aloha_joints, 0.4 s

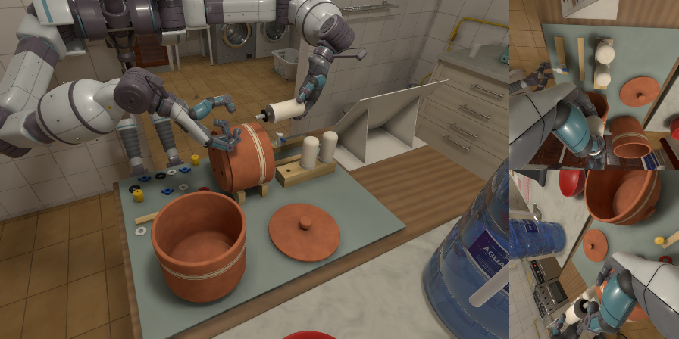R joints 89 24 -58 98 74 -53 135, 777 197 285, 0 100 0, 52 0 -85, 23, tips 24 28 133, 25 88 135, 8 54 92. L joints 123 73 -97 90 131 -67 139, 766 390 278, 51 -84 -18, 31 -2 95, 42, tips 22 -27 153, 30 -89 154, 6 -90 155. Torso joints 462. Base. Camera 1372 -52 656, -68 35 -64, 44 90 2
[2.147, 1.274, -1.687, 1.573, 2.280, -1.168, 2.421, 0.35, 0.022, -0.027, 0.153, 0.030, -0.089, 0.154, 0.006, -0.090, 0.155, 1.547, 0.415, -1.013, 1.702, 1.291, -0.928, 2.361, 0.19, 0.024, 0.028, 0.133, 0.025, 0.088, 0.135, 0.008, 0.054, 0.092, 0.462, 0.000, 0.000, 0.000]

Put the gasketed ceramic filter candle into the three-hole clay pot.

[2.115, 1.314, -1.718, 1.532, 2.281, -1.188, 2.314, 0.22, 0.023, -0.055, 0.146, 0.030, -0.072, 0.151, 0.006, -0.079, 0.152, 1.562, 0.461, -1.003, 1.635, 1.468, -0.961, 1.879, 0.19, 0.024, 0.029, 0.133, 0.025, 0.088, 0.136, 0.008, 0.054, 0.094, 0.461, 0.000, 0.000, 0.000]
